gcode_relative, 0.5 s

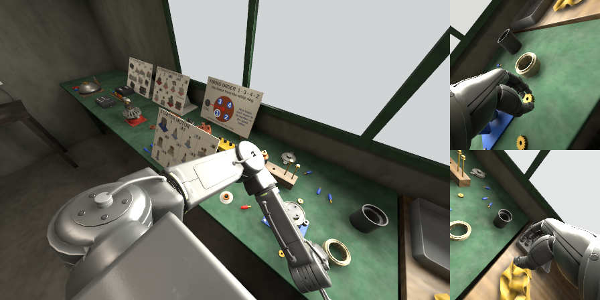R 452 -361 273, -1 0 -100, 99 17 0, 31, tips 13 17 105, 20 61 105, 5 61 105, -9 34 55, -18 32 50. L 364 -108 45, 0 0 -100, -95 31 0, 13, tips 13 -27 104, 20 -53 105, 6 -53 105, -8 -34 51, -18 -34 47. Base. Camera 116 49 662, 55 45 -70, 64 -77 0

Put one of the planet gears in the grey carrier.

T1 G91 G1 X0.0 Y0.0 Z0.0 A0.0 B0.0 C0.0 S30.5
T2 G91 G1 X39.6 Y43.5 Z88.2 A0.0 B0.3 C9.7 S0.2
T2 M100 (thumb) 0.9 0.2 0.7
T2 M100 (ring) 0.1 0.2 -2.7
T2 M100 (little) -0.2 -0.3 -1.7
